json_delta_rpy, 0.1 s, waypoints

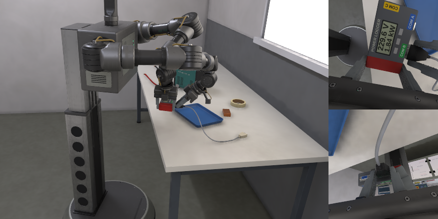R 382 57 938, -68 7 -73, -2 -100 -8, 31. L 319 18 930, -2 29 -96, 100 1 -2, 70. Base. Camera 522 -1374 1538, -14 90 -40, 99 17 4

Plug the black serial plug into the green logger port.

{"right": {"position": {"x": 1.5, "y": -0.1, "z": -0.2}, "rotation": {"roll": 0.2, "pitch": 0.3, "yaw": -0.2}, "grip": 0.00}, "left": {"position": {"x": -2.6, "y": 1.0, "z": -0.1}, "rotation": {"roll": 0.1, "pitch": -0.3, "yaw": 0.0}, "grip": 0.55}}
